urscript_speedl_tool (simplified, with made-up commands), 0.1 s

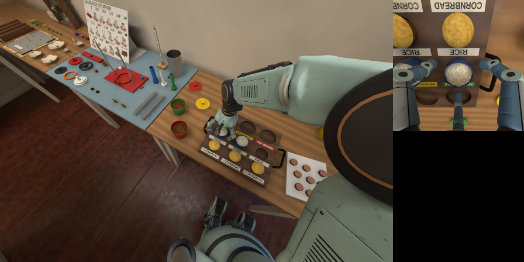R 124 550 308, 0 100 0, -49 0 87, 90, tips 0 -54 146, 45 26 146, -46 26 147. Base. Camera 613, 0 88 48, 100 0 0

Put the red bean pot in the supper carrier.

speedl(in_tool([0.090, 0.055, -0.132, 0.00, 0.00, 0.00]), a=5)
rq_move(75)
set_thumb([0.000, 0.000, 0.000])
set_index([0.000, 0.000, 0.000])
set_middle([0.000, 0.000, 0.000])
set_base([0.000, 0.000, 0.00])
